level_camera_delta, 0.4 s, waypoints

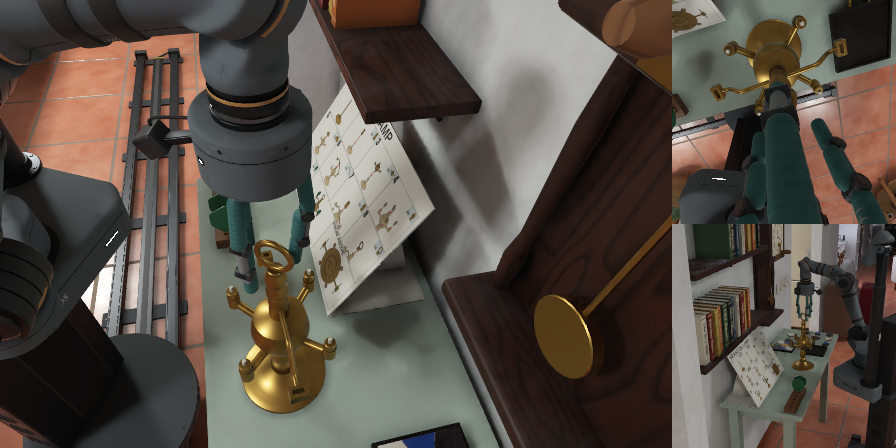R -59 406 307, 0 100 0, 65 1 -76, 59. Base. Camera 726, 4 75 66, 100 -5 0

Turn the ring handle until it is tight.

R509532502500500500501
